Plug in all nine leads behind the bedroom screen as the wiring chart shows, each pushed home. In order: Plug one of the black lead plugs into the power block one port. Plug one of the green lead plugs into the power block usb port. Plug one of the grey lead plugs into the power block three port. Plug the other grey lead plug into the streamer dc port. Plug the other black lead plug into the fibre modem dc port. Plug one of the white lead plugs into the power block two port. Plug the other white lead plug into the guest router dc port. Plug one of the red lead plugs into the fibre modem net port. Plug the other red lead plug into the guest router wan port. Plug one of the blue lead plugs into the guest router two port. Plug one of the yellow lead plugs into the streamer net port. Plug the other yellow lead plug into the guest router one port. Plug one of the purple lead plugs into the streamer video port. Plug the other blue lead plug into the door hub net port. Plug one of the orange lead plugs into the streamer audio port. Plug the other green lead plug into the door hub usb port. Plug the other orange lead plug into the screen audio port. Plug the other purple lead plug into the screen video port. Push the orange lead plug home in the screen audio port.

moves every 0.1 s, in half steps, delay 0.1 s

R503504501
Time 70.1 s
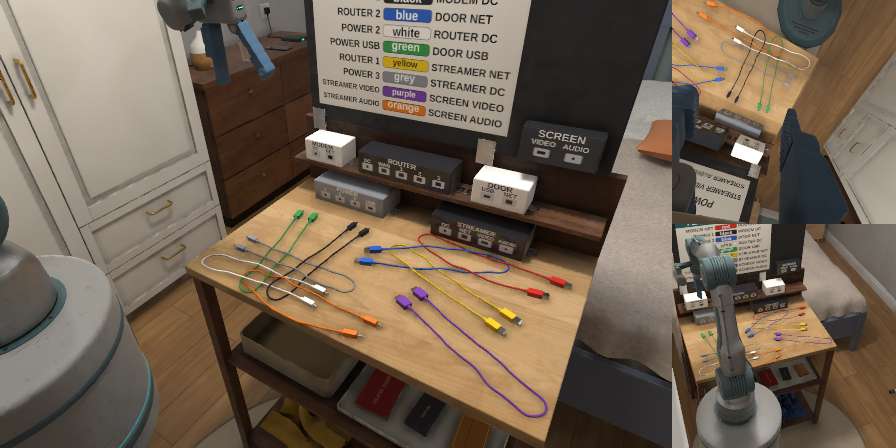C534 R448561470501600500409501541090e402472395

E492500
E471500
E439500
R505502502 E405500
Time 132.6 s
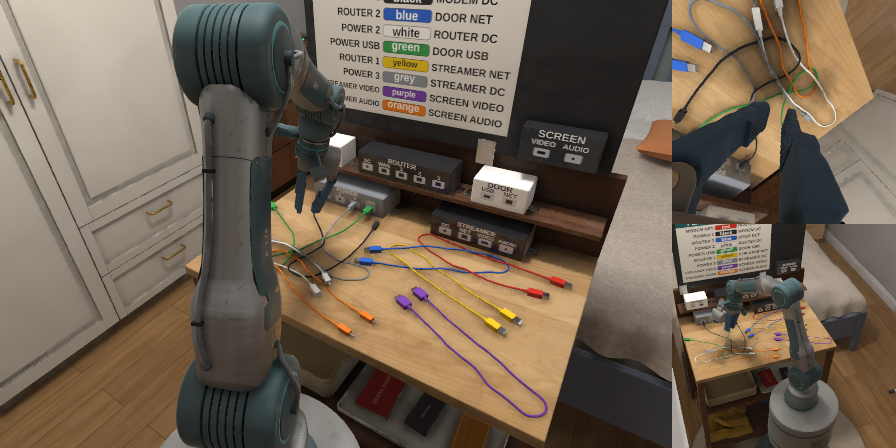C534 R478632463477597506403477496019e476530374

R453538520499440504500
R453536521499440506500
R454536521498440506500
R454540520498440504500
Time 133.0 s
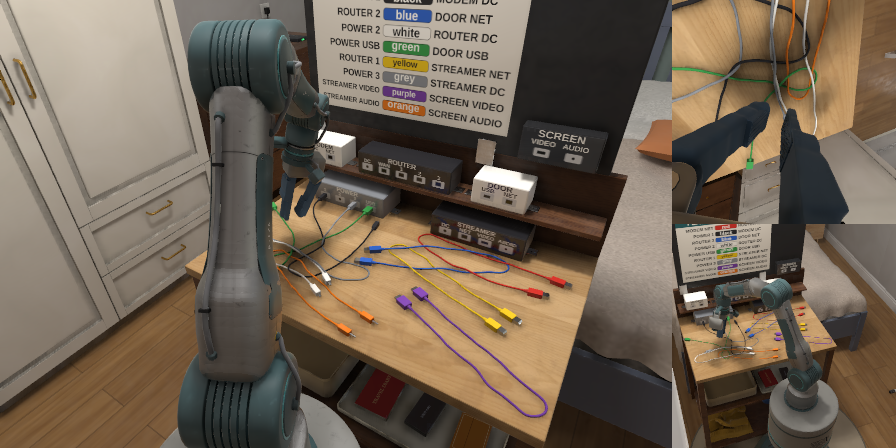C534 R468639467475597494414475455019e475536387

R459540519500440504500
R465538515499446504500
R473534513500454503500
R482524507500470500500
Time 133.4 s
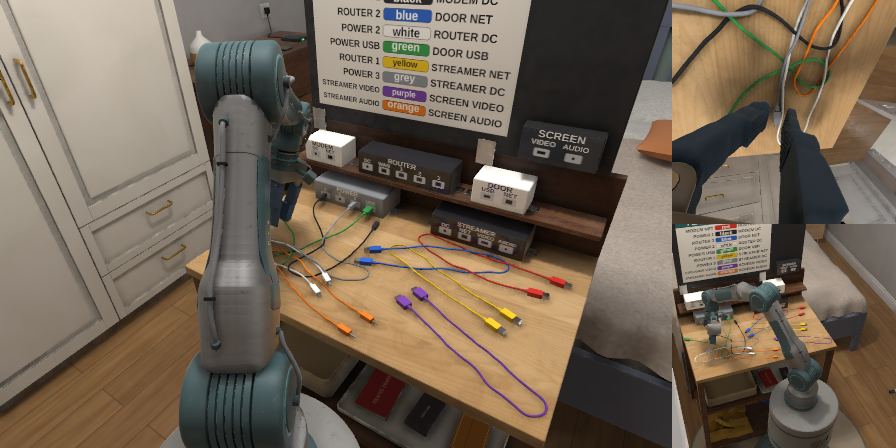C534 R459647472477596482441472424019e471544399

R491514501500482500500
R497508499500492500500
R500506500501496502500
hold
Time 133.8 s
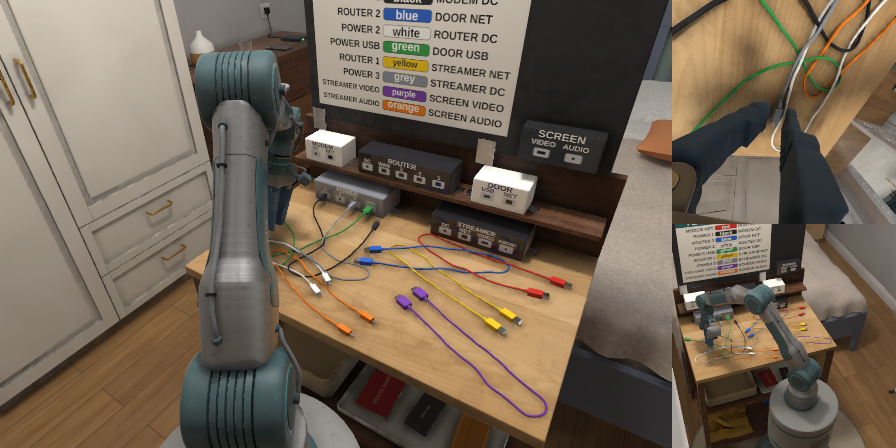C534 R457651473480596478454471416019e469547403

R501502497500498500500
hold
R501500497500500500500
hold
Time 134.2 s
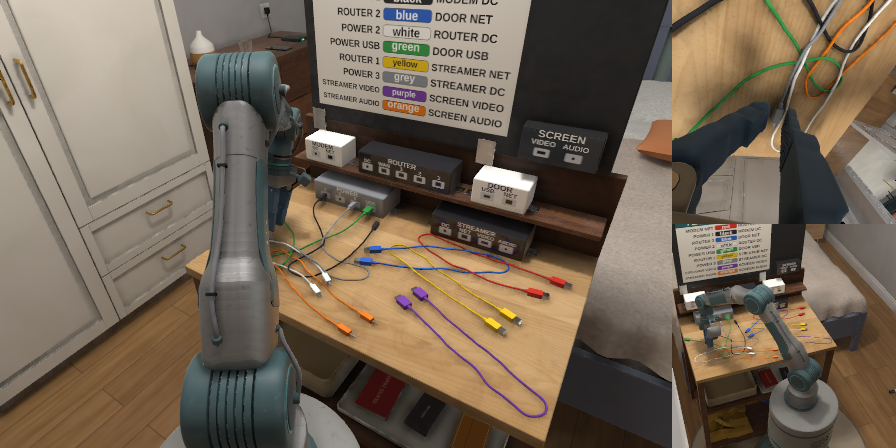C534 R457651473480595478456471415019e469548403

hold
hold
R479500512502502499500
R458502528503502498500
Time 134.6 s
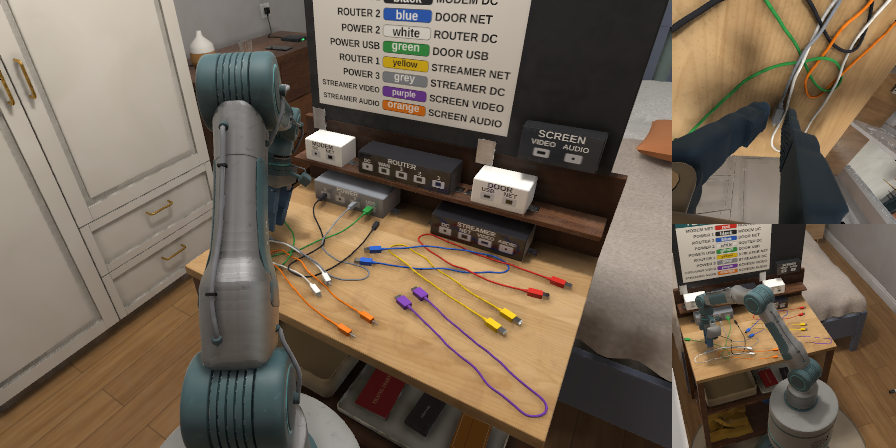C534 R457651473480595478455471415019e469548403

R445506536503502498500
R448512534503504498500
R465524523504504500500
R484536509
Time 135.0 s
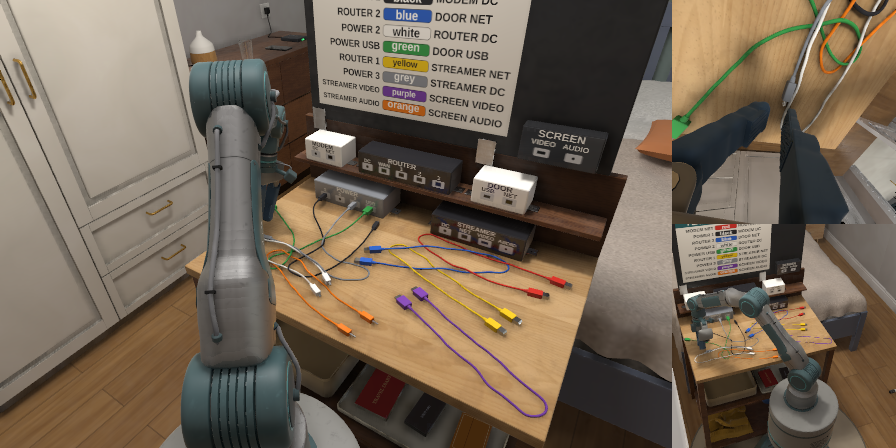C534 R447652480481596480453473416019e464552407

R497538499
R498532497
R494518485
R486508473
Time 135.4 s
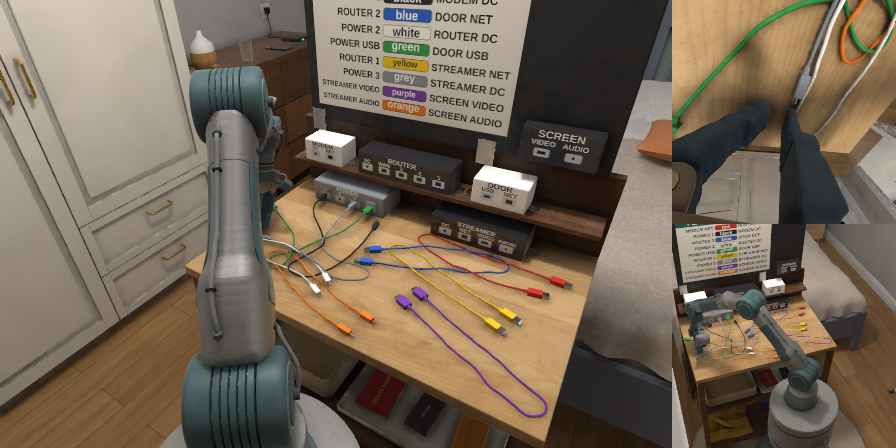C534 R445659482481596481453474416019e463554410

R485504467
R490504476
R504502488
R518502494
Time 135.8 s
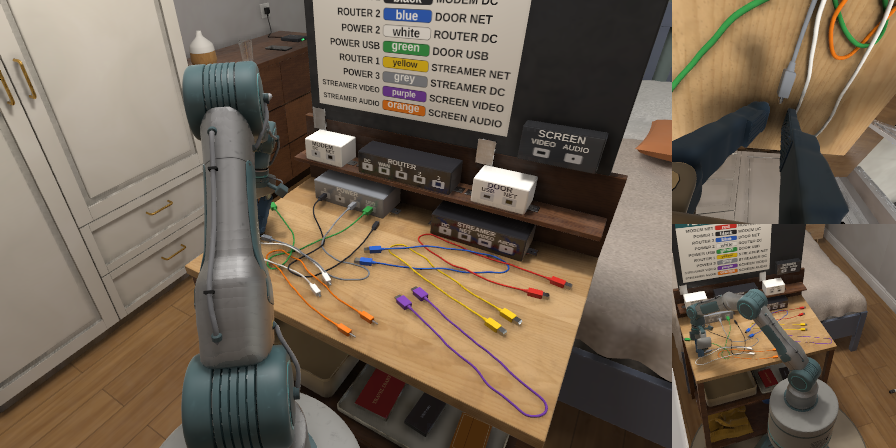C534 R442660477481596482452475416019e462552407

R532502488
R541502478
R545502471499500498500
R545502474
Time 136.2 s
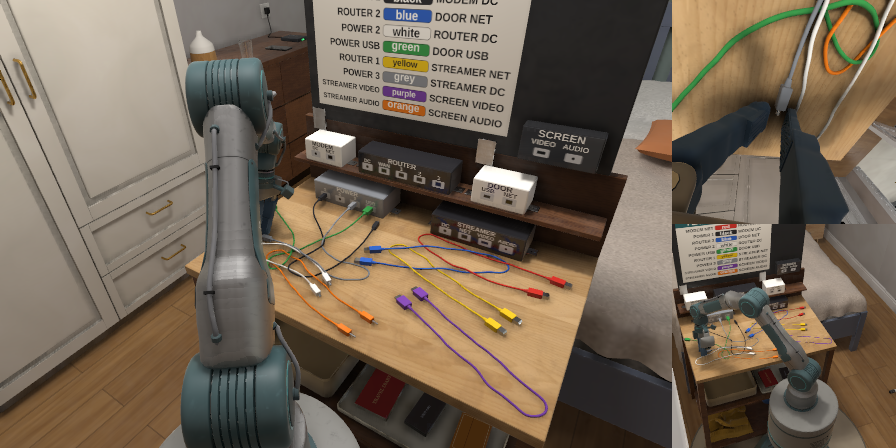C534 R447660475481596482453475416019e464550405

R538502478
R527502482
R514502489
R509502492
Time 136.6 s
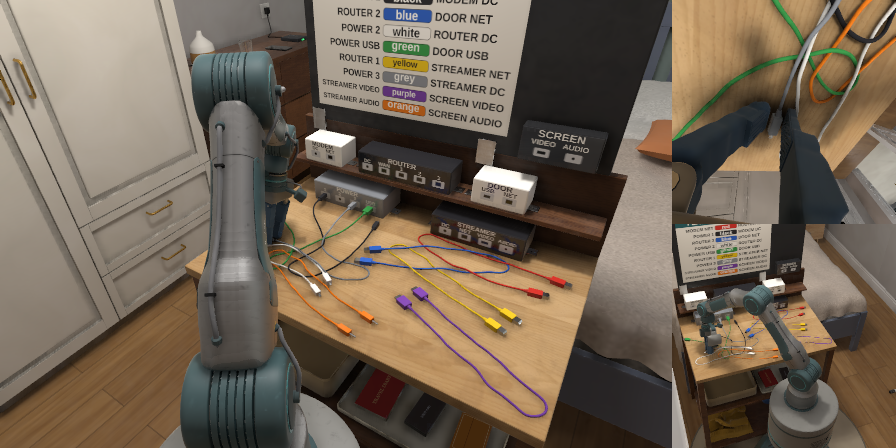C534 R454660471481597482453475415019e468548403

R506500494
hold
hold
hold
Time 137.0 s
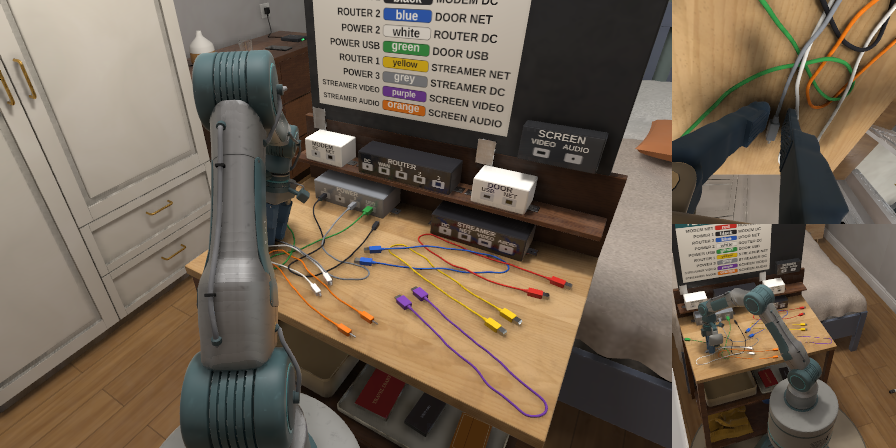C534 R456660470482596481453475416019e468547402

hold
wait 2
R496502500500498500504
R489504502500496500500
R490506503
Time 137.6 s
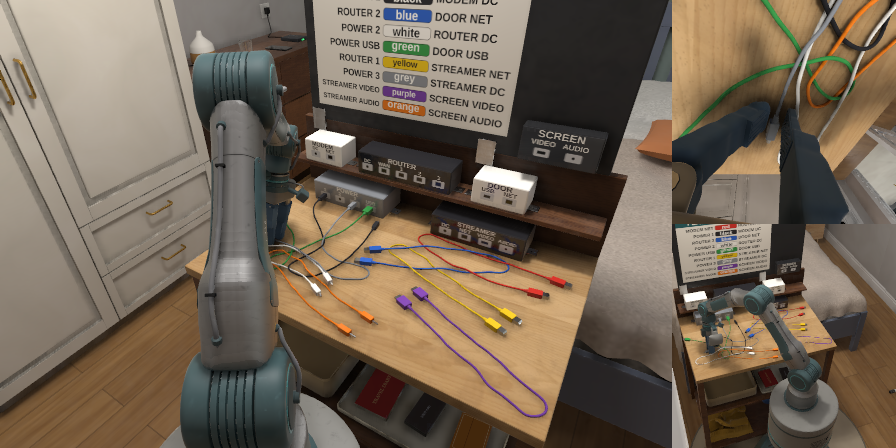C534 R455660471482596481453475415019e468547403

R494508501500498500493
R497512502
R497512499499500503500
hold
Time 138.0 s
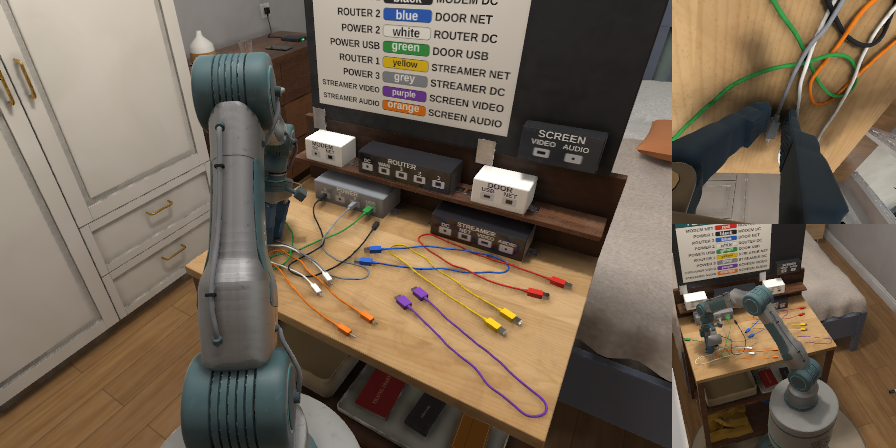C534 R454660471483597481454475415013e467548403

R499510498
hold
R499510498501500502497
hold
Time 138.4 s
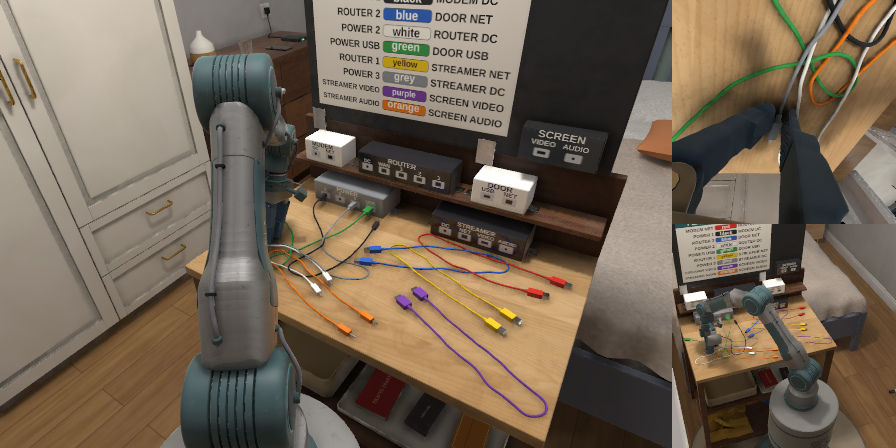C534 R454660471482596480454474415011e467549404

R499510498501500502494
R499510498501500502494
R499510498503500501495
hold
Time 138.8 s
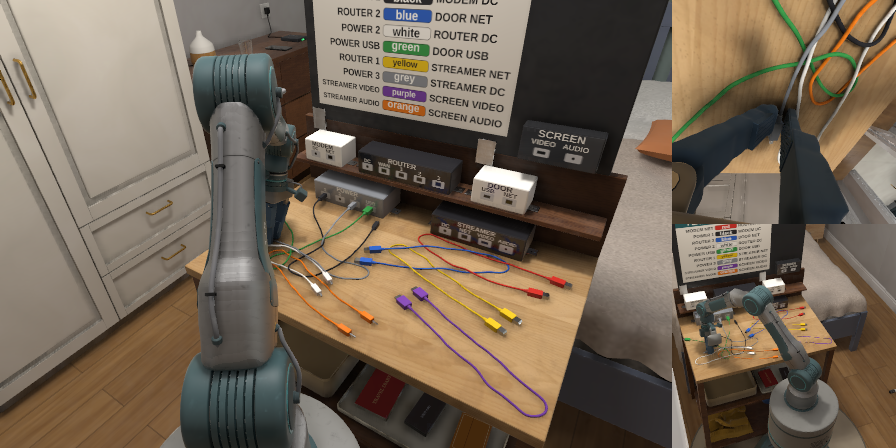C534 R454660471482596480454474415010e467549404

R499508498
R499500498
R499490498
R501476497500500500500
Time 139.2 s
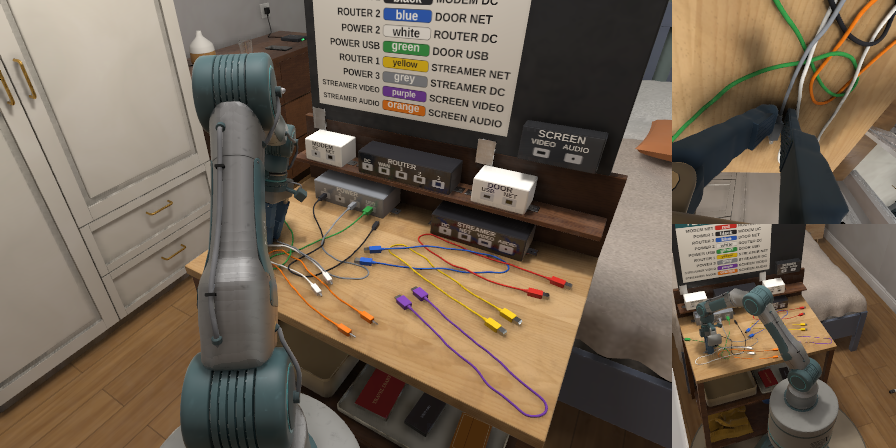C534 R454660472482596481454474415010e467548404

R501470497
R501478497
hold
hold
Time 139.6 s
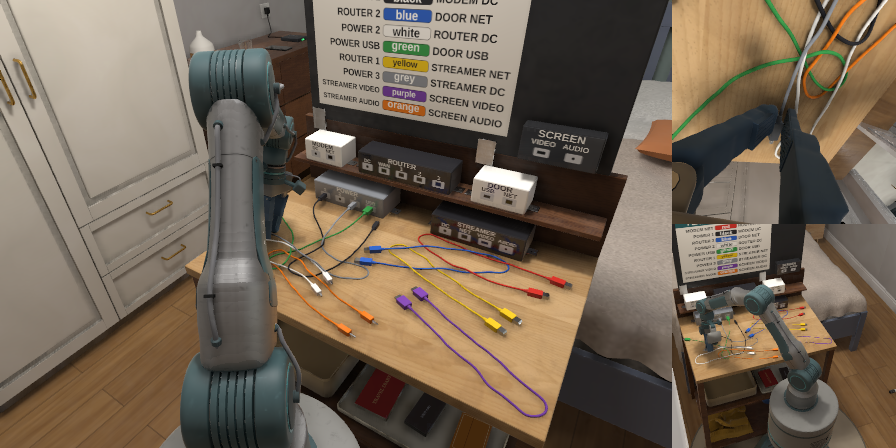C534 R454655471482596481454474415010e467547402

hold
hold
R514482497500508500500
R529458495500518500500
R548430490501530502500
